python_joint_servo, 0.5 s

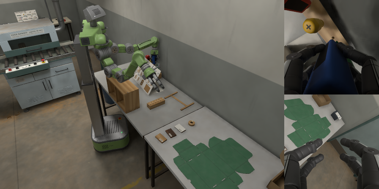R joints 60 36 50 59 34 -108 76, 425 -790 537, 40 -71 -57, -35 -70 62, 35, tips 19 -25 146, 18 26 147, -18 25 147, -18 -25 146. L joints 7 38 31 36 52 -136 -151, 648 265 204, -3 -2 -100, 96 -27 -3, 19, tips 23 16 144, 18 -19 145, -18 -14 144, -18 16 144. Torso joints 745. Base. Camera 150 -1752 1211, 13 80 -59, 98 -19 -4
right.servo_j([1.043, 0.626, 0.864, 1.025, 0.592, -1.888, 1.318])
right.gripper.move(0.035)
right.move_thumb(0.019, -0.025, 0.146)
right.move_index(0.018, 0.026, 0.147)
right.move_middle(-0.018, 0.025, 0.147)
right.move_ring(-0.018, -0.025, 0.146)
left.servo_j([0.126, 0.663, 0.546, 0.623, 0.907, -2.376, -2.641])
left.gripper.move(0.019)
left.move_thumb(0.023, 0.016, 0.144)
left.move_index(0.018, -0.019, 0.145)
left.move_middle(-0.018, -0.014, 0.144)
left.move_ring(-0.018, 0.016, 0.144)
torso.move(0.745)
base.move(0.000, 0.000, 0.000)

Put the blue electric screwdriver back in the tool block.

right.servo_j([1.043, 0.617, 0.863, 1.032, 0.590, -1.882, 1.315])
left.servo_j([0.127, 0.666, 0.442, 0.629, 0.795, -2.209, -2.754])
left.gripper.move(0.004)
left.move_thumb(0.019, -0.015, 0.125)
left.move_index(0.015, 0.028, 0.114)
left.move_middle(-0.021, 0.028, 0.111)
left.move_ring(-0.021, -0.028, 0.113)
torso.move(0.748)
